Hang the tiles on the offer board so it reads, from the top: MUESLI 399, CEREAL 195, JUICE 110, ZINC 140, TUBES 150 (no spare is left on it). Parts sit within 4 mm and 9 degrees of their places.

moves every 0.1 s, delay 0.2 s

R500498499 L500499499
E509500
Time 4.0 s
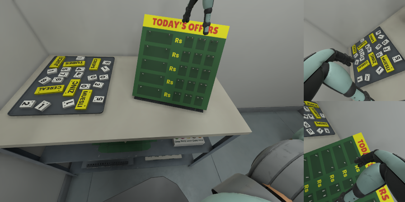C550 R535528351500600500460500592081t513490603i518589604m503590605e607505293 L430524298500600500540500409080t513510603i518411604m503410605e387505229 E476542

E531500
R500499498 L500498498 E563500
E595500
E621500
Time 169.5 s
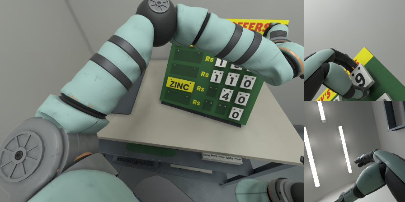C549 R558541255474411539574456448081t513490603i518589604m503590605e559626190 L592553354531564571472577443042t513491605i518436605m504436606e501520324 E539542

L500502503
L501502503
L501502503
L501502503
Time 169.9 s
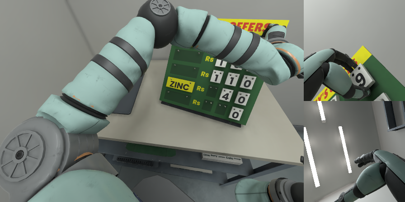C549 R558541255474411539574456448081t513490603i518589604m503590605e559626190 L592554355531564571472577443042t514491605i518436605m504436605e502521324 E539542

L500502502
L499500501
hold
hold
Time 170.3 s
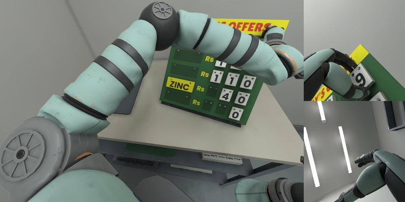C549 R558541255474411539574456448081t513490603i518589604m503590605e559626190 L593556357531564571472577443042t514491605i518436605m504436605e502522324 E539542

Li499512498m500508498
Lt500490499i500506499m500504499
L499498498t500501500i501500500m501500500
Li500499500m500499500
Lt500501500i500498500m500498500
Lt500501500i500497500m500498500
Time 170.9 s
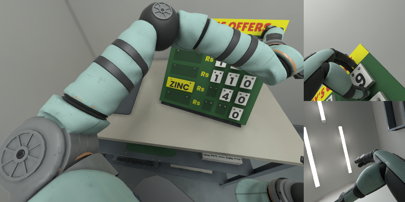C549 R558541255474411539574456448081t513490603i518589604m503590605e559626190 L593555357531564571472577443045t513493605i519435605m504435605e502522324 E539542

L498498499t500503500i500496500m500496500
L497496497t500504500
L496493494t500503500
L494488489t500499500i500497500m500497500e500490497
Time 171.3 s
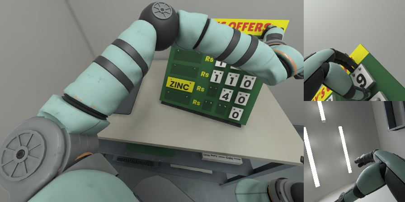C549 R558541255474411539574456448081t513490603i518589604m503590605e559626190 L593555356531564571472577443051t514496605i518431605m504432605e502522324 E539542

L491485485t500497500
L484485489498500501500t499497500
L476488497496500502500i499499500
L467489502495500502500
